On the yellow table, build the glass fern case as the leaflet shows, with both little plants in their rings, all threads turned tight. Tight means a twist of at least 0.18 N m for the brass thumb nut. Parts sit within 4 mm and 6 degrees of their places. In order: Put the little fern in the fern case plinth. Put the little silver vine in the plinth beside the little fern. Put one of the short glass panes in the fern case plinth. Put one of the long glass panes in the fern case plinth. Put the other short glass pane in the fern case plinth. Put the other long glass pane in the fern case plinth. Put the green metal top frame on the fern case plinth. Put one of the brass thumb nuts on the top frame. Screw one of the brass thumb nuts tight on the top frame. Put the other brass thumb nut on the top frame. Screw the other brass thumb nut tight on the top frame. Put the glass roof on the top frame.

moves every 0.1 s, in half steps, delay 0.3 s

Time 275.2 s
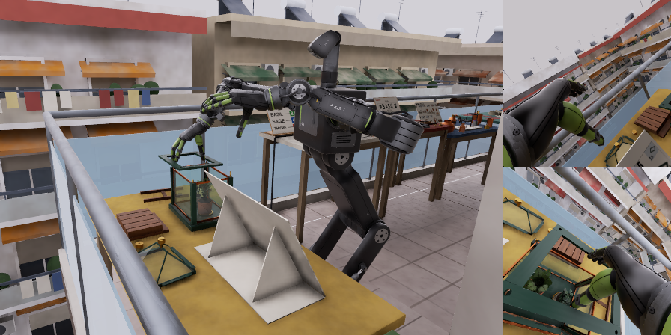C517 R441592582498600496413496451096t514494625i521606624m504608625r488607621l471604602e475531672 L480541497439579513580560510096t515512623i521394624m504394625r487393622l472396602e600542484

Rm498527489
Rt503476490
hold
Rt502477490m498526489
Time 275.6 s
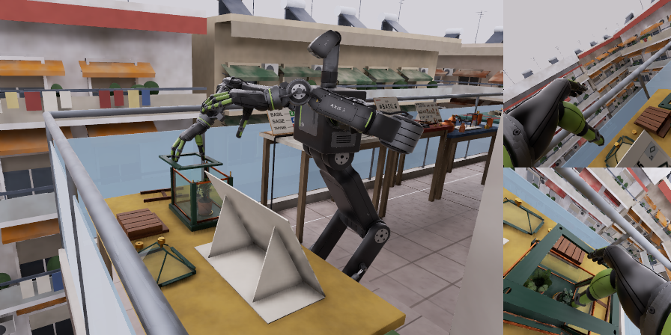C517 R441592582498600497413496451096t516495625i521606624m504608625r488607621l471604602e475531672 L480541497439579513580560510096t515512623i521394624m504394625r487393622l472396602e600542484

Rm498526490
Rt502478491m498525490
R518500499
R540504494500500502500t502478491
R549506490t502478491m499523491
R549508490503502504500e500494480
R534504495t502479492
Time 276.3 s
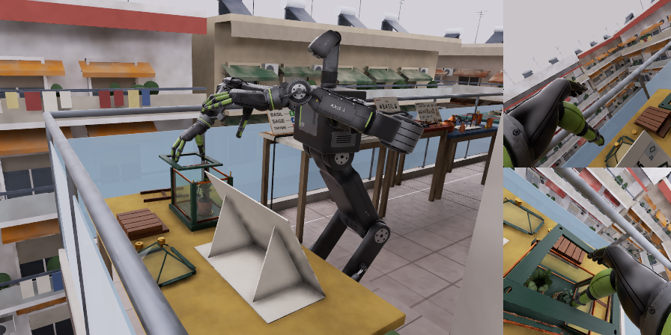C517 R442592582498600497413496451096t516495625i521606624m504609625r488607621l471604602e475531672 L480541497439579513580560510096t515512623i521394624m504394625r487393622l472396602e600542484

R516498499t502480492m498522491
hold
R501496504t502481492m498521492
Rt501481492
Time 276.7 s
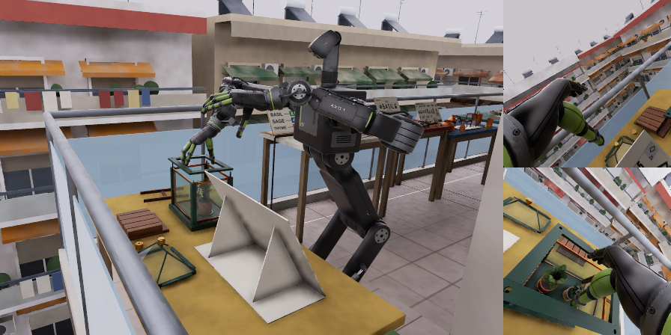C517 R452594580496600498413495451096t516495625i521606624m505609625r488607621l471604602e475530669 L480541497439579513580560510096t515512623i521394624m504394625r487393622l472396602e600542484

Rm498520493
hold
Rt501481493m498519493
hold
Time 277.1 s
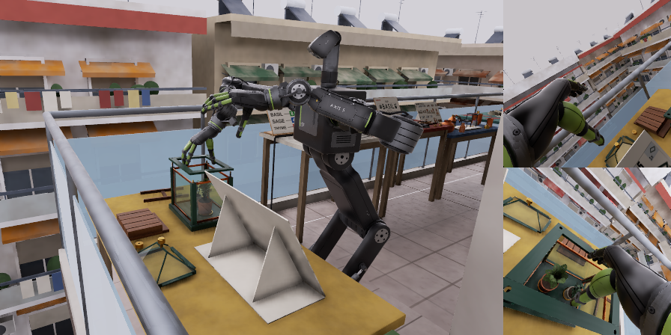C517 R452594580496600498413495451096t517496625i521606624m504609625r488607621l471604602e475530669 L480541497440579513580560510096t515512623i521394624m504394625r487393622l472396602e600542484

Rm498518494
hold
Rt501482493m498517494
hold
Rm498517495
Rm499516495
